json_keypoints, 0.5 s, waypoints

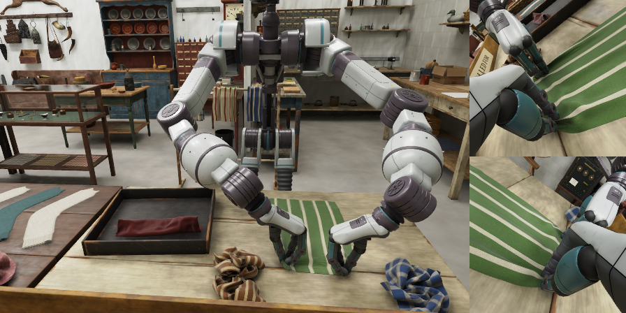R 764 65 822, 0 3 -100, -1 100 3, 0, tips 19 48 154, 25 65 155, 6 63 155. L 794 215 822, 1 -2 -100, 0 100 -2, 0, tips 23 -48 154, 36 -62 155, 6 -59 154. Base. Camera 1499 11 1402, -93 -11 -36, -11 99 -2
{"right": {"points": [764.8, 61.9, 942.2, 764.4, 55.0, 822.0, 764.3, 75.0, 822.5], "thumb": [18.6, 47.8, 154.3], "index": [24.9, 65.0, 155.2], "middle": [6.0, 63.1, 155.4]}, "left": {"points": [793.5, 218.1, 941.7, 794.3, 225.5, 821.5, 794.3, 205.5, 821.9], "thumb": [22.6, -48.0, 153.9], "index": [35.9, -61.7, 154.7], "middle": [6.1, -59.5, 153.6]}, "base": [0.0, 0.0, 0.000]}

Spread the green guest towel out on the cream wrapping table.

{"right": {"points": [756.6, 60.2, 946.2, 760.0, 53.4, 826.0, 759.9, 73.4, 826.6], "thumb": [24.3, 76.4, 143.1], "index": [28.2, 45.6, 147.8], "middle": [6.8, 53.1, 150.5]}, "left": {"points": [784.7, 219.0, 946.5, 788.8, 226.2, 826.4, 788.8, 206.2, 826.8], "thumb": [24.0, -74.7, 143.4], "index": [28.3, -44.7, 148.1], "middle": [6.6, -53.2, 150.3]}, "base": [-0.1, -0.1, 0.000]}
